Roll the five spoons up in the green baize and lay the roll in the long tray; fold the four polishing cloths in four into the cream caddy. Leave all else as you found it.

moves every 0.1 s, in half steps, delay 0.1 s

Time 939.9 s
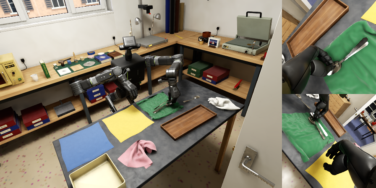C533 R473675520500600500583500444021t515529624i521564625m504565625r488565621l472566610e378643512 L544690518481592534461461583000t515456623i523444625m506445624r490457556l478458551e571640597

L497510501500502500500
L497506501
L499502502
L499500502
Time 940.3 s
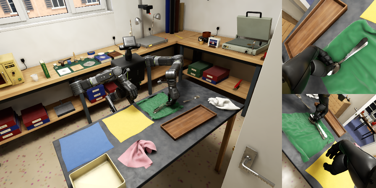C533 R473675520500600500583500444021t515529624i521564625m504565625r488565621l472566610e378643512 L543692518481592535462461583000t515456623i523444625m506445624r490457556l478458551e571641596

hold
hold
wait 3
L503496503
hold
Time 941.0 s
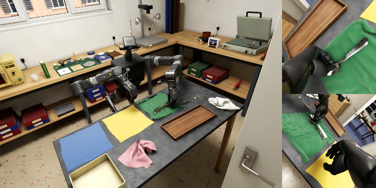C533 R473675520500600500583500444021t515529624i521564625m504565625r488565621l472566610e378643512 L543693518481592535462461583000t515456623i523444625m506445624r490457556l478458551e571642596

hold
L500498504
hold
hold
hold
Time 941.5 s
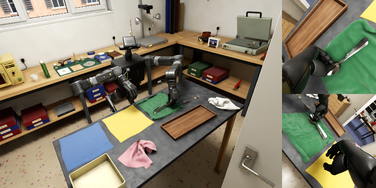C533 R473675520500600500583500444021t515529624i521564625m504565625r488565621l472566610e378643512 L543693518481592535461461583000t515456623i523444625m506445624r490457556l478458551e571642597

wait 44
Lt500486494i499506498
hold
hold
hold
hold
hold
hold
hold
hold
hold
hold
hold
hold
hold
hold
hold
hold
hold
hold
hold
hold
hold
hold
hold
hold
hold
hold
hold
L501500503
hold
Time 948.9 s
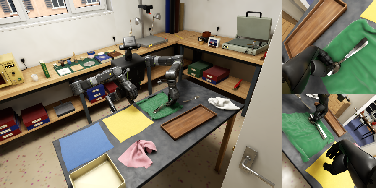C533 R473675520500600500583500444021t515529624i521564625m504565625r488565621l472566610e378643512 L543693518481592535461461583000t515456623i523444625m506445624r490457556l478458551e571642597

L501502503
L502502501
L502504501
L501504503
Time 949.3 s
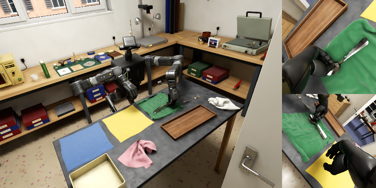C533 R473675520500600500583500444021t515529624i521564625m504565625r488565621l472566610e378643512 L543693518481592535461461583000t515456623i523444625m506445624r490457556l478458551e571642597

L501504503
L501502503
hold
L499500502
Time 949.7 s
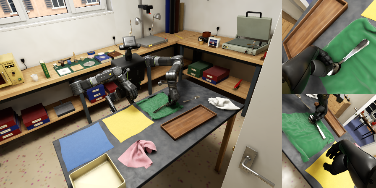C533 R473675520500600500583500444021t515529624i521564625m504565625r488565621l472566610e378643512 L544694518481592535461461583000t515456622i523444625m506445625r490457556l478458551e571643596

hold
hold
hold
Lt500491496i499505498m500504498
Lt500498500i500501500m500501500
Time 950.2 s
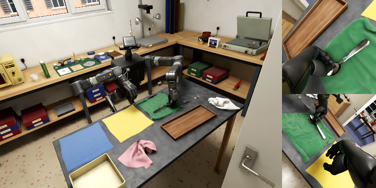C533 R473675520500600500583500444021t515529624i521564625m504565625r488565621l472566610e378643512 L544695518481592535461461583000t515456622i523444625m506445625r490457556l478458551e571643596

Lt500501500i500499500m500499500
Lt500501500i500498500m500499500
Lt500502500i500498500m500498500
Lt500502500i500497500m500498500
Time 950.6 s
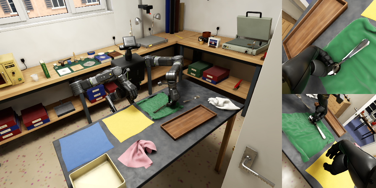C533 R473675520500600500583500444021t515529624i521564625m504565625r488565621l472566610e378643512 L544695518481592535461461583001t515458623i523442625m507443625r490457556l478458551e571643596

Lt500509500i500494500m500493500r500501502l500501501
Lt500510501i500495500r500500504l501502505
Lt500509501r500501504l500501503
Lt500505501r500502506l501502506
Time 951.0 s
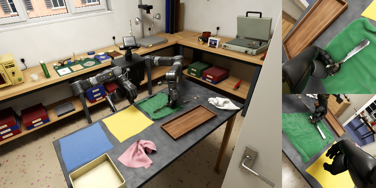C533 R473675520500600500583500444021t515529624i521564625m504565625r488565621l472566610e378643512 L544695518481592535461461583015t515466623i523437625m507437625r490457559l478460554e571643596

Lt500503500r500502505
Lt500502500r500501504
Ll500500502
Lr500500502
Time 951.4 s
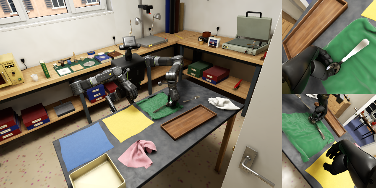C533 R473675520500600500583500444021t515529624i521564625m504565625r488565621l472566610e378643512 L544695518481592535461461583019t515470624i523436625m507436625r490459564l479461558e571643596

hold
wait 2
L501494503498500499500
L501492503
L501488503497500497500e499488504
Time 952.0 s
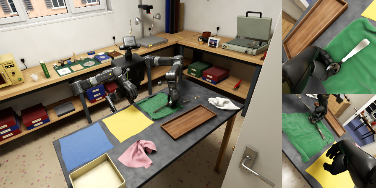C533 R473675520500600500583500444021t515529624i521564625m504565625r488565621l472566610e378643512 L544694518481592534461461584019t515470624i523436625m507436625r490459566l479461559e572643597

L501486503497500497500e499486504
L501484503495500496500
L499486502
L500486500496500499500
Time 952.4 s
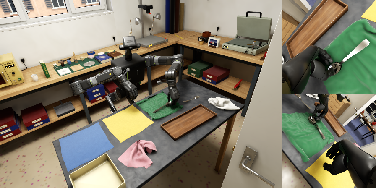C533 R472675520500600500583500444021t515529624i521564625m504565625r488565621l472566610e378643512 L544692518483593532461464585019t515470624i523436625m507436625r490459566l479461559e571641597

L501488503496500499500
L501492503
hold
hold
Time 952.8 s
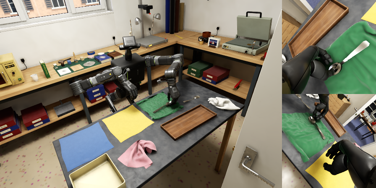C533 R473675520500600500583500444021t515529624i521564625m504565625r488565621l472566610e378643512 L544691517484594530460466585019t515470624i523436625m507436625r490459566l479461559e572640598

hold
Rt500499501i500502501
Rt500491503i501512503m500506502r500495498l501499499
Rt500476503i502525503m501520503r501482485l504488494
Rt500466499i502535499m502532501r502476467l507474477
Rt500468496i502528497m502535498r502481452l506475463
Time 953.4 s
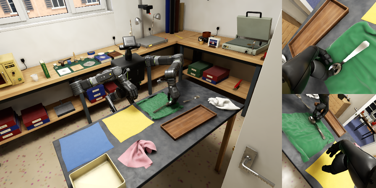C533 R473675520500600500583500444050t515514627i522582629m504577628r488553613l475559606e378643512 L544691517484594530460466585019t515470624i523436625m507436625r490459566l479461559e572640598

Ri501518496r501493462l502486459
Rr501499481l500497475
Rl500500487
Rr500500498l501500496
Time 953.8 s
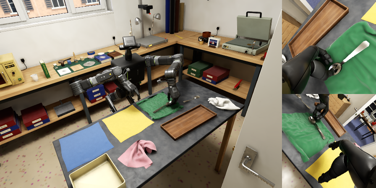C533 R473675520500600500583500444096t515488623i524606624m506606625r490539569l478539563e378643512 L544691517484594530460466585019t515470624i523436625m507436625r490459566l479461559e572640598

Rr500501497l500500497
hold
R501498503t500507502i500498501m500498500 Lt500502500i500498500m500498500
R506498502500502500500t500513502i500492501m500492500 L505494508496500499500
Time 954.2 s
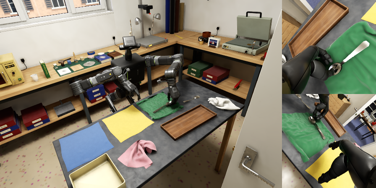C533 R473675520500600500583500444096t515488623i524606624m506606625r490540567l478539560e378643512 L544691517484594530460466585019t515470624i523436625m507436625r490459566l479461559e572640598

R515498499500504500500t500516501i500489501m500488500 L513488516495500496500
R530500499500508500500t500512500i500488500m500488500 L530478528489500494500
R544500495500512500500t500509500i500489500m500488500 L543470540484502492500
R559502492500516500500t500511500i500488500m500488500 L557460553478502490500
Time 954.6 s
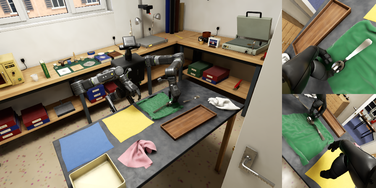C533 R476675519500600500581500441074t515504624i524593625m506594625r490540567l478539560e381642510 L548688520487596526460471587023t515472624i523434625m507434625r490459566l479461559e574639601

R566502491498518499500t500514500i500488500m500488500 L563456560477502487500e542486588
R573504493498516499500t500512500i500489500m500488500 L564458563477502487500e539490596
R579504495498516499500t500510500i500488500m500488500 L561464559476504489500e534500596
R586506498500514500500t500504500i500492500 L555472557476504489500e530508597
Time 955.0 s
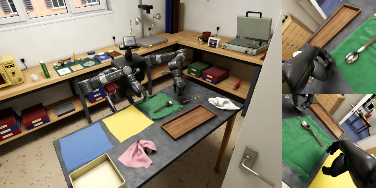C533 R492676517500600500573500431043t515519625i524577626m506577625r490540567l478539560e400637504 L562680532496600508460491591023t515472624i523434625m507434625r490459566l479461559e585637624

R593508503500512500500t501506498i500496499m500497499r500500499l501501499 L552480556478504490500
R597506504500512500500t500499500i500498500m500499500l501500500 L549484553478504490500
R596508506498512499500t500501500i500499500m500499500e607484504 L549488553478506492500
R598508507498510499500t501512498i499493499m500492499r500500498l500500499e605488510 L547488552478506492500
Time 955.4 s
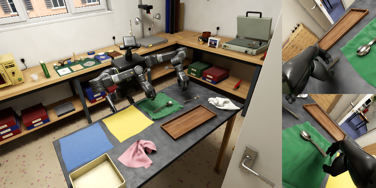C533 R508678517499600501567501426035t515523624i524572625m506573625r490540566l479539559e416635502 L571677541503600495462506592023t515472624i523434625m507434625r490459566l479461559e588639637

R598506507498510499500t500501500i500499500m500499500r499500500l500501500e605494516 L547488552479504492500
R599506505501510498500t500505499i500497499m500498499l500501500e599496520 L547488552478504490500
R599508505499510497500t499495501i501501501m500501501r500500501l500500501e597500526 L545490551478504492500
R597510504499510497500e599508531 L545492551478506492500
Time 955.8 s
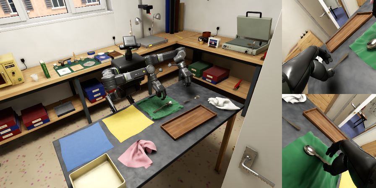C533 R528680517499600501562501422027t515527624i523569625m506570624r490540566l479540559e437633505 L581675550508597479466522591023t515472624i523434625m507434625r490459566l479461559e589644656

R599508505498510499500e595510536 L546486549478506492500
R593510507500510500500e591512541 L544490549479504492500
R588512510501508498500e586510545 L542492548479504492500
R581514513499508497500 L539492545479504492500
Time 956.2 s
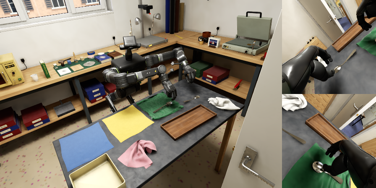C533 R548682519499600500556501417030t515525624i524569626m506569625r490540566l479539560e456635512 L591673559512593465470537588023t515472624i523434625m507434625r490459566l479461559e586650673

R573518517 L533494542479506492500
R569524522499504497500 L530498539481506495500
R564528524e565542544 L528498538481506495500
R560530527 L527500536482504496500
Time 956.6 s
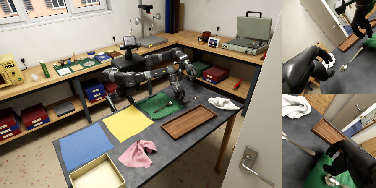C533 R565687523500600500553500415030t515524624i524569626m506569625r490540566l479539560e474640523 L599673568515585450476552582023t515472624i523434625m507434625r490459566l479461559e579655689

R558528526500502500500 L525500535482504496500
R555522525 L524498533482504496500
R547522522 L520498531484504496500
R535514515499502497500 L513498522489504496500
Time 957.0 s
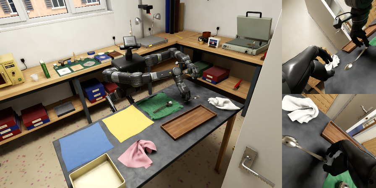C533 R576693528499600501553501415030t515524624i524569626m506569625r490540566l479539560e484646533 L604673574516579440480562576023t515472624i523434625m507434625r490459566l479461559e574657696

R520510510 L508498512493502497500
R509504504 L502498505
hold
hold
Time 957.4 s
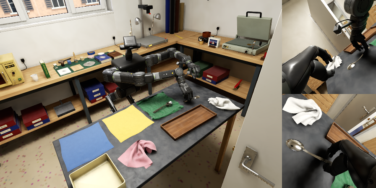C533 R580695529500600500552500414030t515524624i524569626m506569625r490540566l479539560e487647537 L606673576516576438481564574023t515472624i523434625m507434625r490459566l479461559e573658698

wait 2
R496496500
hold
L493498497
L491498496
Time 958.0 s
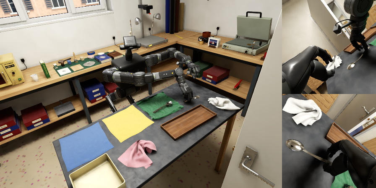C533 R579694529500600500552500415030t515524624i524569626m506569625r490540566l479539560e487647537 L606673576516577438481564574023t515472624i523434625m507434625r490459566l479461559e573658698

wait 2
L496496499
hold
R497498501
R497500501499500502500
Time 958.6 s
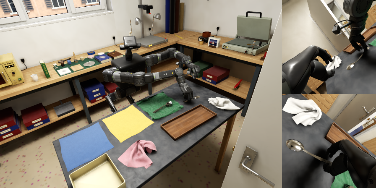C533 R579694529500600500552500415030t515524624i524569626m506569625r490540566l479539560e487647537 L605673575516577438481564574023t515472624i523434625m507434625r490459566l479461559e573658698

R497502501
R497506501497500503500
R499510502496500505500
R499512504495500509500
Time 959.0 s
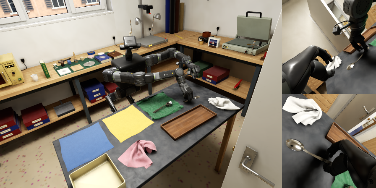C533 R579695529499600499552500414030t515524624i524569626m506569625r490540566l479539560e488648538 L605673575516577438481564574023t515472624i523434625m507434625r490459566l479461559e573658698

R499512504495500509500
R497512501495500507500
R497510501496500505500
R498506499497500503500
